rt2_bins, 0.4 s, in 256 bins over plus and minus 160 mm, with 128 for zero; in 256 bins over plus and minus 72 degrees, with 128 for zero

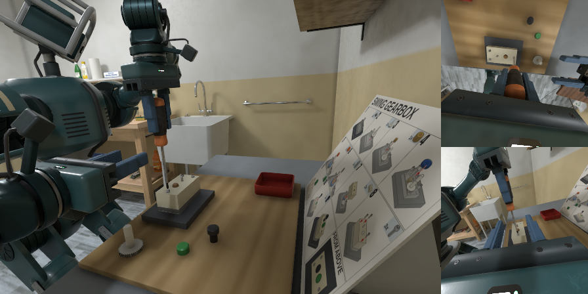R 411 -261 1050, 18 98 0, 98 -18 -1, 46. L 420 -148 1086, 2 0 -100, -29 -96 0, 29. Base. Camera 641 -580 1159, -20 94 -26, 98 20 -6

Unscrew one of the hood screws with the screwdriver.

0 128 128 128 128 128 128 148 127 128 120 128 128 112 253 128 128 128
